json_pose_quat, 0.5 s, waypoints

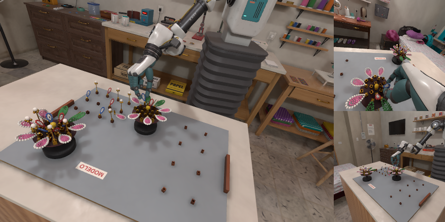R 502 -428 141, 29 21 -93, 68 -73 4, 5, tips 16 32 124, 16 61 125, 6 44 71, -10 41 63, -22 39 57. Base. Camera 1015 -361 475, -80 5 -60, -7 98 16
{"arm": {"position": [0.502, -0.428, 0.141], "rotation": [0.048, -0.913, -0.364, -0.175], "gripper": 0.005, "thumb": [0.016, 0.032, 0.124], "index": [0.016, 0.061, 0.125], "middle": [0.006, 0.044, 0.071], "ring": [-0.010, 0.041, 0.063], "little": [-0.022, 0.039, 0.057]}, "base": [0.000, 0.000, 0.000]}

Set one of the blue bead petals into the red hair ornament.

{"arm": {"position": [0.503, -0.427, 0.138], "rotation": [0.048, -0.913, -0.365, -0.176], "gripper": 0.000, "thumb": [0.015, 0.035, 0.123], "index": [0.016, 0.058, 0.125], "little": [-0.021, 0.039, 0.057]}}
